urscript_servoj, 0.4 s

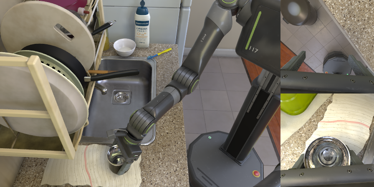R joints 45 -1 58 -9 -74 27, 737 -172 205, 49 -13 -87, -26 -97 -1, 79. L joints 47 11 67 13 -112 8, 641 235 245, 0 0 -100, 0 -100 0, 110. Torso joints 839. Camera 954 201 1021, -46 -51 -73, -74 67 0
servoj([0.7897, -0.0112, 1.0171, -0.1653, -1.2977, 0.4714]) # right
rq_move(72) # right
servoj([0.8178, 0.1853, 1.1616, 0.2206, -1.9563, 0.1333]) # left
rq_move(0) # left
set_torso([0.839])

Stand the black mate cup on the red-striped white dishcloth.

servoj([0.7888, -0.0110, 1.0110, -0.1655, -1.2911, 0.4725]) # right
rq_move(115) # right
servoj([0.8171, 0.1853, 1.1626, 0.2206, -1.9567, 0.1333]) # left
